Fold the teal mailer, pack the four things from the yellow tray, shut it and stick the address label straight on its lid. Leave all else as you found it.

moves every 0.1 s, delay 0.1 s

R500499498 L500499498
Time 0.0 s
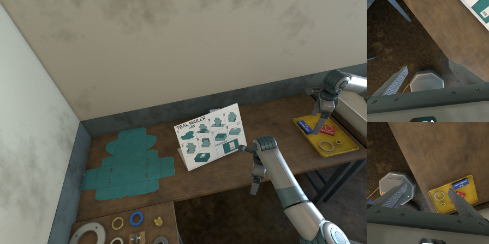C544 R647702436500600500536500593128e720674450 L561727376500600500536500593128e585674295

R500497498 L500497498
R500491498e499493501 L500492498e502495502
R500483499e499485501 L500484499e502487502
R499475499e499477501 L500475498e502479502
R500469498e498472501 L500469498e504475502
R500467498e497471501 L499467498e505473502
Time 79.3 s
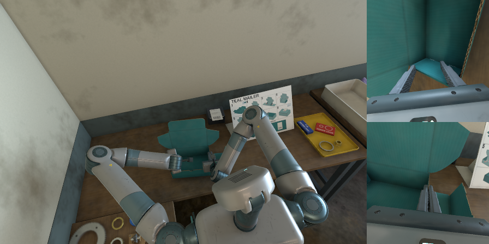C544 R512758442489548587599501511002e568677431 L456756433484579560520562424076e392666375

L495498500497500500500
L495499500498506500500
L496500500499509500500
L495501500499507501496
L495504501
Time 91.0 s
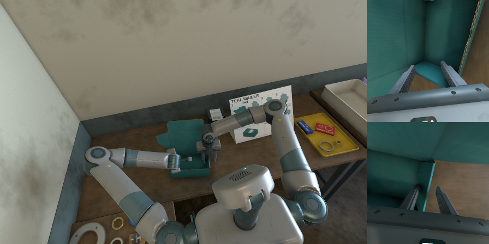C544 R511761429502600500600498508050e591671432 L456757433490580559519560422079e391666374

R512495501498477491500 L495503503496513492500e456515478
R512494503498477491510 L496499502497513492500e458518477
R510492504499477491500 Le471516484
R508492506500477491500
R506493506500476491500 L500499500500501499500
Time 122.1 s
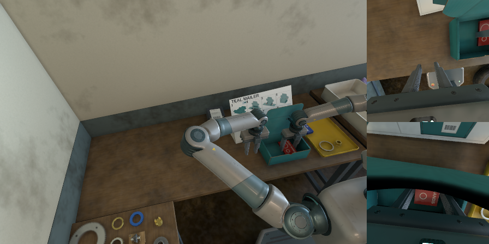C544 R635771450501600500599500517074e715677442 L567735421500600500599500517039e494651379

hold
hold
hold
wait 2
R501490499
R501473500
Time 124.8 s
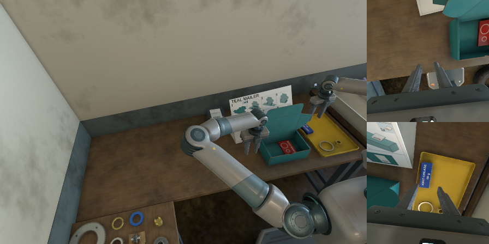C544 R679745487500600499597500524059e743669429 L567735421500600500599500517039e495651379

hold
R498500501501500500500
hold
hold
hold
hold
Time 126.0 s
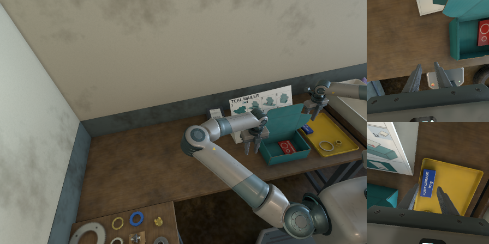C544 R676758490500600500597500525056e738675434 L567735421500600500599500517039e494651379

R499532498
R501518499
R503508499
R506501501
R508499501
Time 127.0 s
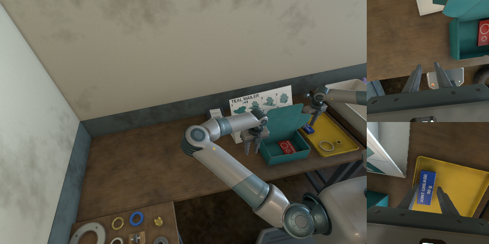C544 R680767491500600500597500526057e739680433 L567735421500600500599500517039e494651379

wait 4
R501499499
hold
hold
hold
R500503499
R500506499
R500508499
R500507499
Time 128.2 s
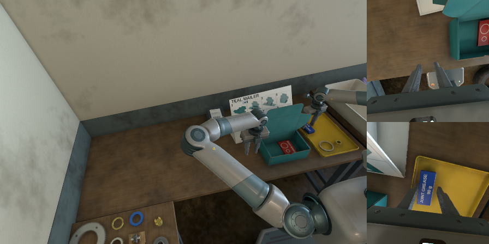C544 R680768491500600500597500526056e739681433 L567735421500600500599500517039e494651379

hold
hold
hold
R500499499500500500497
hold
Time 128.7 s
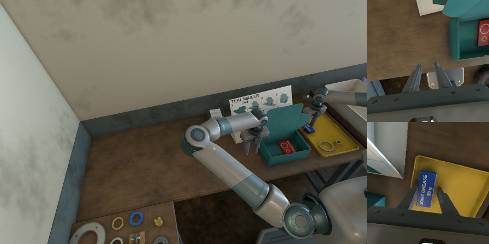C544 R680770491500600500597500526056e739681433 L567735421500600500599500517039e494651379

R500499499500500500497
hold
R500499499500500500497
hold
R500499499500500500497
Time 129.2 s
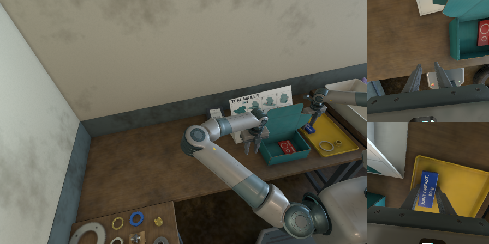C544 R680770491500600500597500526047e739682434 L567735421500600500599500517039e494651379

hold
R500499499501500500497
hold
hold
hold
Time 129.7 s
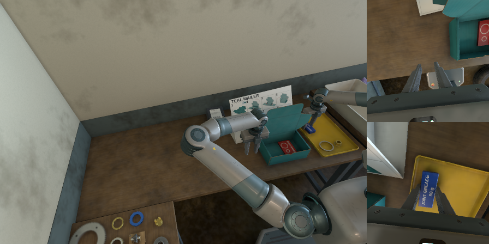C544 R680770491500600500597500526044e739681433 L567735421500600500599500517039e494651379

R501494499
R502485499
R504474500
R506465500
R507467500
R505478500
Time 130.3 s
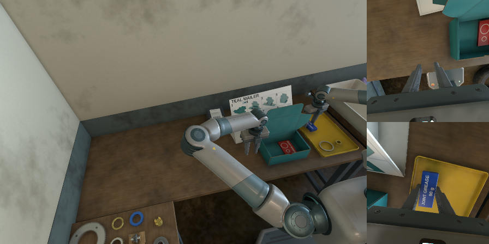C544 R681763491500600500597500526044e741678432 L567735421500600500599500517039e494651379

hold
hold
hold
hold
R503480494500501500500
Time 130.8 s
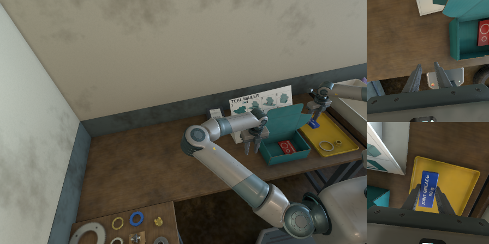C544 R682758492500600500597500526044e742676432 L567735421500600500599500517039e494651379

R506463488500502500500e508481492
R508452475500503500500e517475485
R508454461500504500500e523476480
R506466448500504500500e527482477
R503478440499504500500e528487476
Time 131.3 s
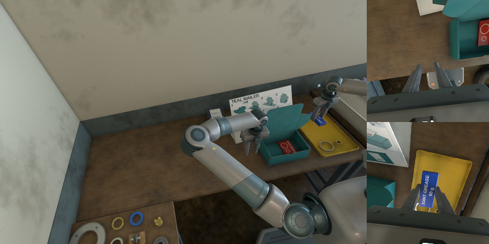C544 R685742481500600501598500522044e750667425 L567735421500600500599500517039e494651379

R495488436499504500500
R486492437499504500500
R471495445
R456497457
R443500472e463490525
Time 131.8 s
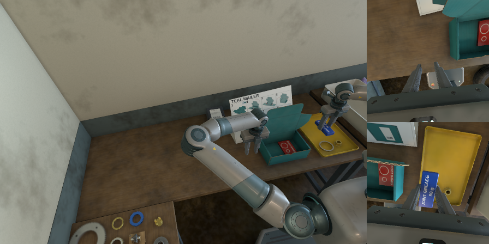C544 R681739458500600501598500517044e757665419 L567735421500600500599500517039e494651379

R436502484e452490531
R434502492e444491533
R434503495e443494531
R434505496e441497529
R436510496e442501526
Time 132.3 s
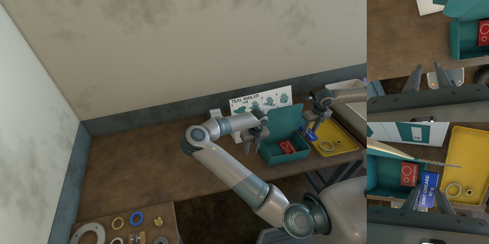C544 R654740452501600500598499517044e738660430 L567735421500600500599500517039e495651379

R446523497
R459539497
R477551498
R490556498
R498549499e492529508
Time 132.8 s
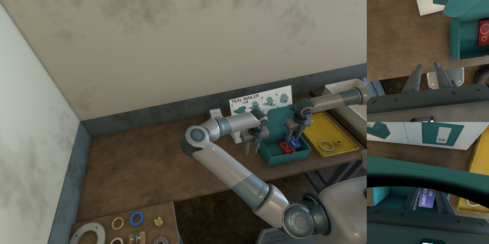C544 R635754451501600500598499517044e717665439 L567735421500600500599500517039e495651379

R500538499
R501522499
R501510499
hold
hold
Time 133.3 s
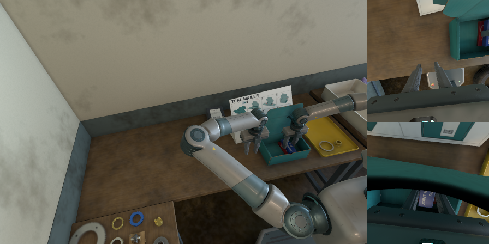C544 R635767451500600500598500517044e715674441 L567735421500600500599500517039e494651379

hold
R500499499500500500511
hold
hold
hold
hold
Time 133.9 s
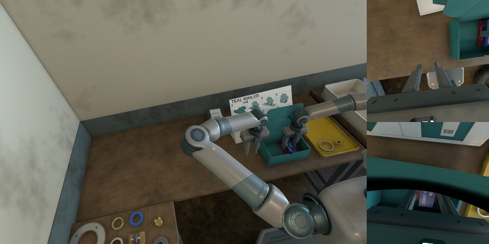C544 R635767451500600500598500517055e715674441 L567735421500600500599500517039e494651379

hold
R501496499
R501483499
R501466499
R500450499
R503442499500500500495e505469492
R516448498e517472488
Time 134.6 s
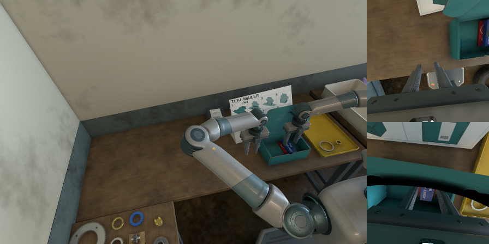C544 R635756451500600500598500517055e717669440 L567735421500600500599500517039e494651379

R532461496500500500492e532479484
R550479494e545492481
R559492494500500500493e554501478
R565500493e559507474
R566503493500500500493e557509471
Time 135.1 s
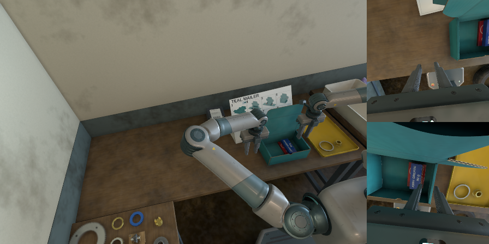C544 R651744450500600500598500517037e731661433 L567735421500600500599500517039e494651379

R566503493e556510468
R564503492499500499496e552511467
R557502493e545511469
R547502494e536510473
R530501496
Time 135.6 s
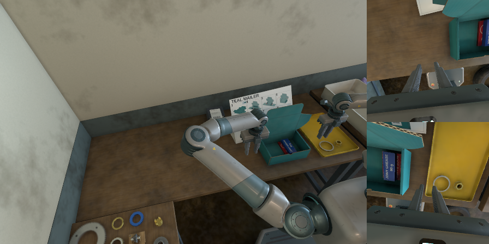C544 R678745448500600500598500517026e756665420 L567735421500600500599500517039e494651379

hold
R504499499
hold
hold
hold
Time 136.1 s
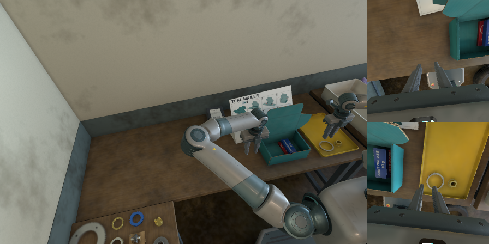C544 R684745448500600500598500517026e762667416 L567735421500600500599500517039e494651379

R499516499
R498535500501500501500
R498552501e495525510
R498557501e495525510
R499551500
R499540499
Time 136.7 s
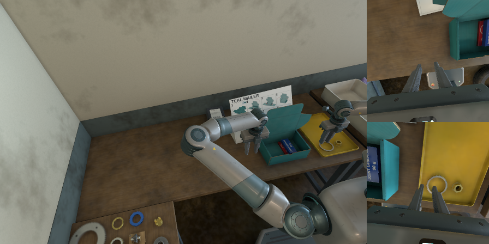C544 R683760448500600500598500517026e761674418 L567735421500600500599500517039e495651379

R499523499
R500511499
R500502499
R500500499500500500474
hold
